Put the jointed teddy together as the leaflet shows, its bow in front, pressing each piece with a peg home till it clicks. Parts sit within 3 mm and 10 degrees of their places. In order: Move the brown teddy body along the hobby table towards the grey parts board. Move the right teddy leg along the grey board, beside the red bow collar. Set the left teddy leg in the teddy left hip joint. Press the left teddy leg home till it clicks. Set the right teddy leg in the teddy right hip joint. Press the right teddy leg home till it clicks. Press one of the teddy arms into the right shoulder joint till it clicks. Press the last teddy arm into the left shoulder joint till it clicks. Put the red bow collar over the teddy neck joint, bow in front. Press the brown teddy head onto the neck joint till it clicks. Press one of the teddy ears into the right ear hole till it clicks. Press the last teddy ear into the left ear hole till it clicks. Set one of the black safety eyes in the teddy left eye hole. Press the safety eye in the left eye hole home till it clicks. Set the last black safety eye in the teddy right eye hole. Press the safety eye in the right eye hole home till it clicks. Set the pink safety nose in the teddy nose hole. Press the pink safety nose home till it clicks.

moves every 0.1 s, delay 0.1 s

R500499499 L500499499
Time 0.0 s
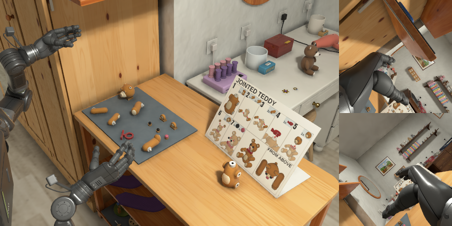C537 R453684450519483597590463476096t515488623i521606624m504606625r487607622l472604602e426754351 L413633538599490500501507400096t515512623i521394624m504394625r487393622l472396602e342706548

B504498504
B514493513
L503499498 B528487525
B541482535
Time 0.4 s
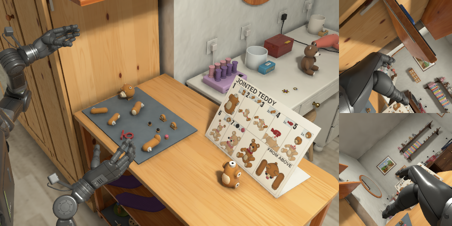C537 R456683453515483597590462479096t515488623i521606624m504606625r487607622l472604602e434754352 L413633540599489504505507400096t515512623i521394624m504394625r487393622l472396602e343705546

B549479542
B552477545
B550478544
B545481539
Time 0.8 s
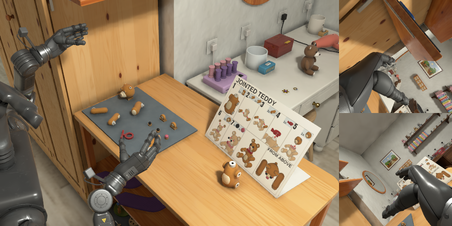C537 R476684463503483599593463491096t515488623i521606624m504606625r487607622l472604602e465754361 L422633544598490516517507402096t515512623i521394624m504394625r487393622l472396602e349706541

B536485531
B524490520
hold
hold
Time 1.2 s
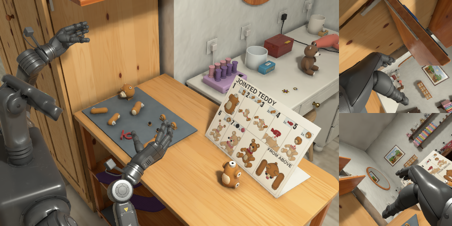C537 R485684470496483599593463497096t515488623i521606624m504606625r487607622l472604602e480753364 L425633547597490523523508403096t515512623i521394624m504394625r487393622l472396602e351702540

hold
hold
L508499500
hold
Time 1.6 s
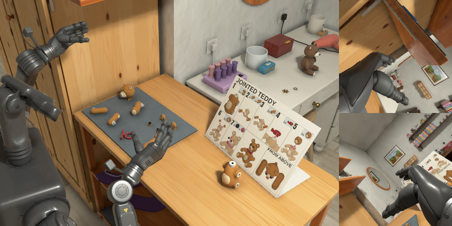C537 R482683469496483599593463497096t515488623i521606624m504606625r487607622l472604602e479753364 L422633547597490522523507403096t515512623i521394624m504394625r487393622l472396602e350701540

L509498497
L505497497
hold
hold
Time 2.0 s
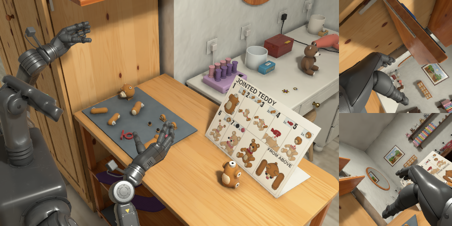C537 R483683469497483599593463497096t515488623i521606624m504606625r487607622l472604602e480753364 L424633547597490523523507403096t515512623i521394624m504394625r487393622l472396602e350700540

hold
R503501499 L506499498
Ri499500500m500490500r500497501
R502502499i497500500m500466493r500476499l501488505
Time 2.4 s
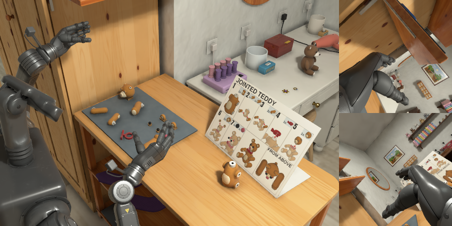C537 R483683469497483599593463497096t515488623i521606624m504604625r487606622l472604602e480753364 L424633547597490523523507403096t515512623i521394624m504394625r487393622l472396602e350700540

Ri495500500m501445471r501442481l504457504
Ri495500500m502450457r502439455l507437481
Rm502472461r503461449l506449456
Rm501491479l503476456
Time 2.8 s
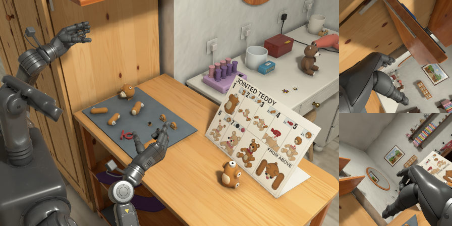C537 R483683469497483599593463497072t515488623i516605624m506545585r489540582l478541587e480753364 L424633547597490523523507403096t515512623i521394624m504394625r487393622l472396602e350700540

Rm501497492l500498475
Rm500500494l500501494
Rr500500496l500501497
hold
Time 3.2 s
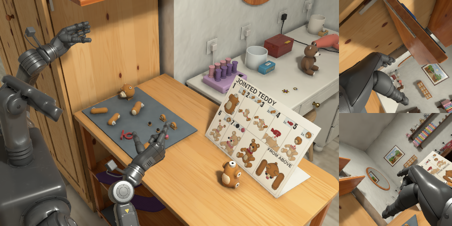C537 R483683469497483599593463497072t515488623i515605624m506544575r490540569l478538562e480753364 L424633547597490522523507403096t515512623i521394624m504394625r487393622l472396602e350700540

Rr500500498l501500498
Rl501500499
Li501500500m501500500r500516501l500505502
Li502500500r500544493l502529507
Lm502500500r502563465l506558492
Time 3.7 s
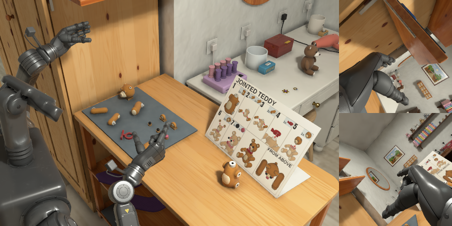C537 R483683469497483599593463497072t515488623i515605624m506544574r490540566l479539560e480753364 L424633547597490522523507403096t515512623i522394624m504394625r487402623l472399604e350700540

Li502500500r503549448l507559464
Lr502521456l505534455
Lr501504480l501508465
Ll500500488
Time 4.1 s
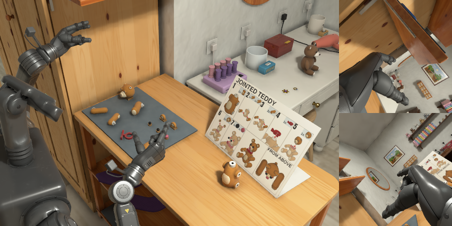C537 R483683469497483599593463497072t515488623i515605624m506544574r490540566l479539560e480753364 L424633547597490523523507403096t515512623i524395624m506394625r490460572l479462569e350700540

Lr500500498l501500498
Lr500499496l501500498
hold
Lr500500498
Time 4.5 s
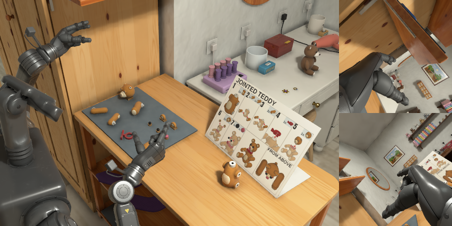C537 R483683469497483599593463497072t515488623i515605624m506544574r490540566l479539560e480753364 L424633547597490523523507403096t515512623i524395624m506394625r490460568l479461561e350700540

Lr500500499l500500499
hold
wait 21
R512491500497498500500t500503501i500491502 L509493510501502496500t500497501i500506501m500503500
R523481500493497500500t500509502i500486502 L515491523501503492500t500491501i500512501m500509500
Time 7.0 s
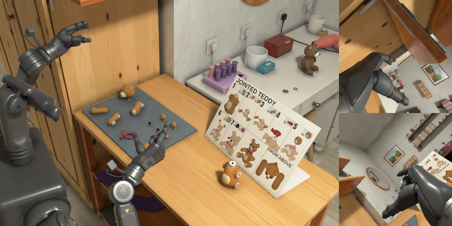C537 R484682469496484599593463498070t515488623i515604624m506544574r490540566l479539560e482752364 L424632548597488522523507403096t515512623i524396625m506394625r490460566l479461560e350702540

R537474501488495500500t500511501i500491501e555451504 L523503533501504489500t500488501i500514501m500512500
R546474501485494500500t500512501i500495500e557438494 L528519536501503488500t500489500i500512500m500512500
R554477499484494500500t500507500e551432483 L528537532501501489500t500489500i500511500m500512500
R558483498484493500500t500509501i500487500m500500499r500501499l500500499e539433477 L525548524500499490500t500487500i500511500m500512500
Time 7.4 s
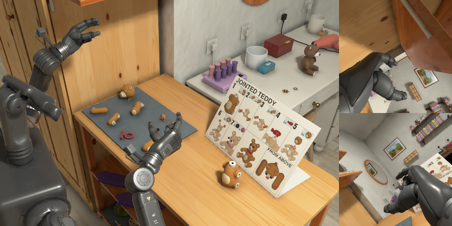C537 R500672470488502599592464512052t515501625i515593625m506544574r490540566l479539560e502729357 L433637562595473517520506402072t515498624i524413626m506409625r490460566l479461560e362721536

R560493498484493500500t500500499i500498500m500499500l500501500e527438475 L522555517499497493500t500487500i500504500m500512500
R560502498484493500500t500505500i500495500l500500499e519442478 L520557512498495495500t500495500i500505500m500505500
R560513499484493500500t500499499i500504500m500500501l500500501e513448483 L519559509496492498500t500496500m500504500
R559522499484493500500r500500501 L519560507495490501500t500497500r500500499
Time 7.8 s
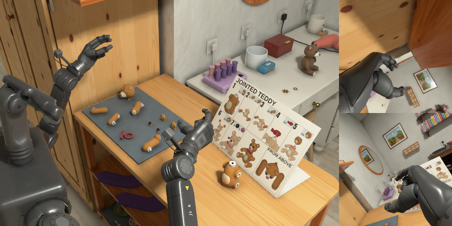C537 R522672469479523595590468528044t515506625i515587626m506543574r490541565l479539559e510706345 L440659567591467524526502404053t515488624i524420626m506419625r490460566l479461560e372745520

R557529500483493500500 L518558506493489504500t501485498i499507499m500508498r500500497l500500498e509535456
R554535500483494500500 L517557504492488506500t500499500i500501500m500501500r500500499l500500499e508528459
R550540500483494500500 L516556503490486507500i500499500r500500501l500500501e510523462
R545544501484493501500 L515553502489485509500l500500501e513517466
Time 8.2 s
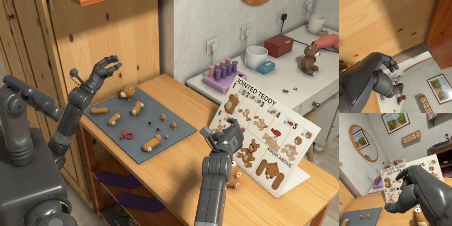C537 R542685469471543586587475542047t515504624i515589626m506544574r490541566l479539560e513693345 L445682570588477542542495410045t515482624i524423625m506422625r490460565l479461559e380757503

R541546502484493500500 L513547502489485510500r500500501e514512473
R538549502484493500500 L512543502489486511500e515508479
R533550503484493499500 L511539502488487511500e515505485
R530552505484493500500 L511536501488487511500e510501495
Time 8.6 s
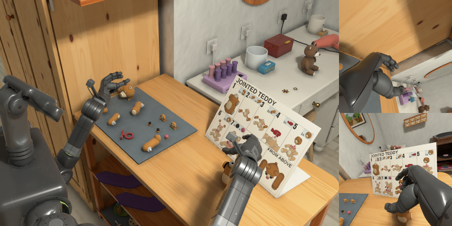C537 R556704469462560571582486555047t515504624i515589626m506544574r490541566l479539560e515697357 L449701572579497561560489421049t515485624i524421625m506421625r490460566l479461560e389761493

R525552508484494499500 L510533501488486511500e506497504
R520551510485495499500 L510532502488486511500e508496506
R510544511488496499500 L509531503487487511500e508494511
R503534511492497500500 L509530502487488511500e509493512
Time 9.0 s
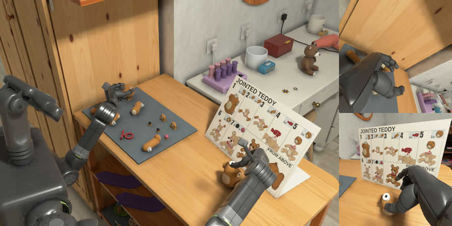C537 R562724472457572555577497563047t515504624i515589626m506544574r490541566l479539560e515699371 L452714573565519573576487436049t515485624i524421625m506421625r490460566l479461560e395759495

R501520508l500500499 L509527503487487511500e514493509
R502509504498500500500 L509526503487487511500
L509525504486488511500
L509524504486488511500
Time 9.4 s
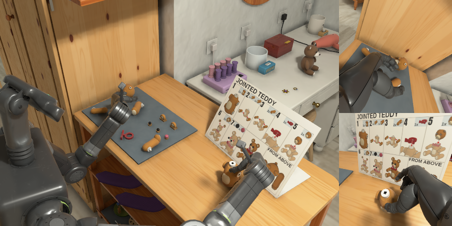C537 R561728474457574551577500564047t515504624i515589626m506544574r490541566l479539559e515700374 L454725574547541578587489453049t515485624i524421625m506421625r490460566l479461560e405756497

L509523506486488511500
L508523507487488511500
L507521508487489510500
L507519508488489509500
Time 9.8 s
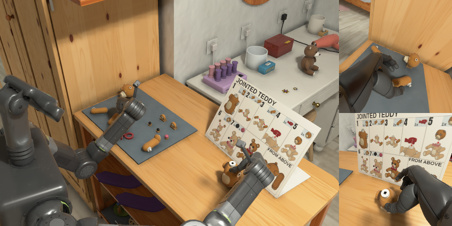C537 R561728474457574551577500564047t515504624i515589626m506544574r490541566l479539559e515700374 L456735577527561574595495469049t515485624i524421625m506421625r490460566l479461560e416750498

L507517509490491507500
L506516510493494506500
L504510507496497503500
L502504503
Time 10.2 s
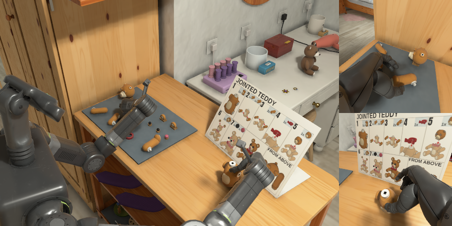C537 R561728474457574551577500564047t515504624i515589626m506544574r490541566l479539559e515700374 L457741580515570569598500479049t515485624i524421625m506421625r490460566l479461560e421745500

hold
hold
hold
hold
L503503500
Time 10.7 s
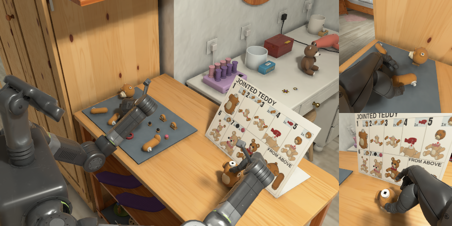C537 R561728474457574551577500564047t515504624i515589626m506544574r490541566l479539559e515700374 L457741580515570569598500479049t515485624i524421625m506421625r490460566l479461560e422745500

L504503500
hold
hold
hold
R500507504
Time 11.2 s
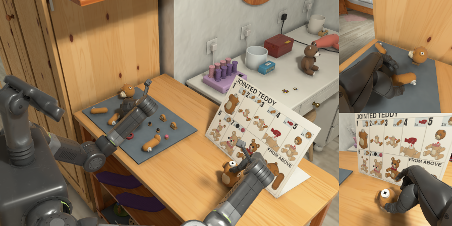C537 R561728474457574551577500564047t515504624i515589626m506544574r490541566l479539559e515700374 L457741580515570569598500479049t515485624i524421625m506421625r490460566l479461560e422745500

R496514508500499500500
R494519511
R495519511
R496515509
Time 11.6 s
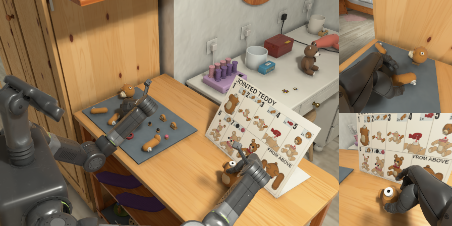C537 R558734478457574551576500565047t515504624i515589626m506544574r490541566l479539559e514703376 L457741580515570569598500479049t515485624i524421625m506421625r490460566l479461560e422745500

R498511506
R501507503
hold
Rt499501501
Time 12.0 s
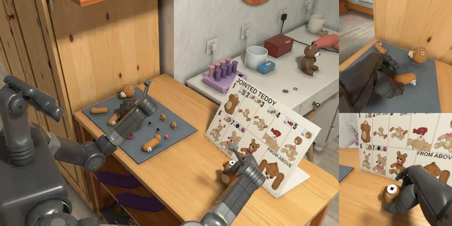C537 R557736479457574551576500565048t516503625i515589626m506544574r490541566l479539559e514704376 L457741580515570569598500479049t515485624i524421625m506421625r490460566l479461560e422745500

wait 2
Rt499499500i500496500
Rt499498500i500490500
Ri500489500
Ri500498500
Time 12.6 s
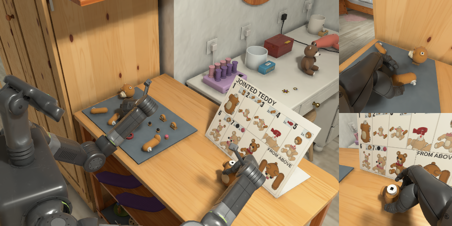C537 R557736479457574551576500565046t515501625i515581626m506544574r490540566l479539559e514704376 L457741580515570569598500479049t515485624i524421625m506421625r490460566l479461560e422745500

Rt501514500i501492499m500500498r500500499l500500499
Rt501532497i502476495m500500497r500500497l500500498
R503502500t503547490i504461487m500500497l501500497
Rt503543488i505463486m500500497r500500497
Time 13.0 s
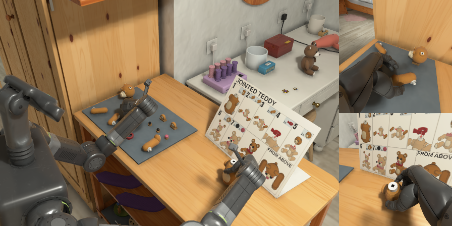C537 R557736479457574551576500565032t515512625i514574625m506544572r490540564l479539557e514704376 L457741580515570569598500479049t515485624i524421625m506421625r490460566l479461560e422745500

R503497500500501500500t504547484i508457482m500500497r500500497l501501497
R502487500500503501500t504545485i508458482m500500497
R499475500500508501500t503539488i507462486m500500497r500500497l500501498
R494468500500514500500t501531493i505469491m500500497r500500497l500500498
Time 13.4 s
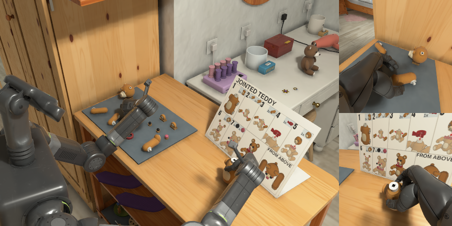C537 R556731479459574553579500561031t516513625i514575625m506544568r490540561l479540555e515701373 L458741580515570569598500479049t515485624i524421625m506421625r490460566l479461560e422745500

R486466500500517500500t501523496i504477495m500500497l500500498
R478468501500518500500t500515498i503484498m500500497r500501497l500501498 L501501500
R472473502500519501500t500511499i501488499m500500497l500501498
R467478503500520501500t500508499i500491499
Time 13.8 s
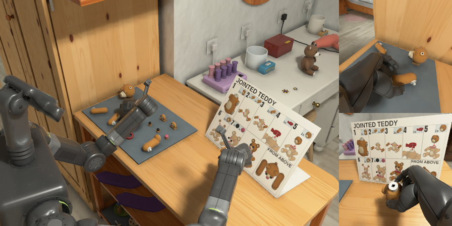C537 R548718480474575561592500540032t515512625i515575626m506544564r491541557l479541552e516691364 L457741580515570569598500479049t515485624i524421625m506421625r490460566l479461560e422745500

R464484504500520501500t501506500i501493499m500501499r499501499l500501499
R462490504501520501500t501507500i501492499
R461497504501520501500t502512499i502488498r499501499
R460504504500520501500t502519498i502482496r500501500e500496530
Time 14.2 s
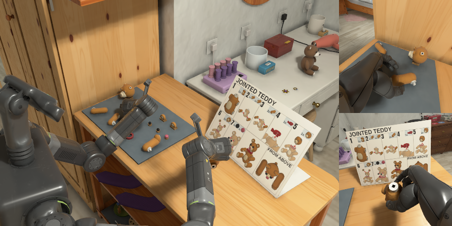C537 R533713481491574567599500514034t515511625i515575626m506545563r490542556l478542551e516688366 L457741581515570569598500479049t515485624i524421625m506421625r490460566l479461560e422745500

R460511505500520501500t502526495i503475493e499498539
R463517505500520500500r500501500e497502545
R466525505500520501500t502527495i502475493e494509550
R471530504499520501500t502524496i502477494m500500499e491513552
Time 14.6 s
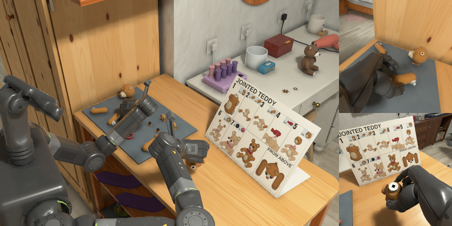C537 R518718483509574567599500486032t515512624i515574625m506545563r490543556l478542551e516690378 L457741581515570569598500479049t515485624i524421625m506421625r490460566l479461560e422744500

R476534503499519501500t502522497i502480495r500500499e488516551
R483535502499518501500t502519497i503482496e486518547
R490533502500515500500t502517498i502484497e487518538
R496529501500510500500t502516498i502485497e489515527
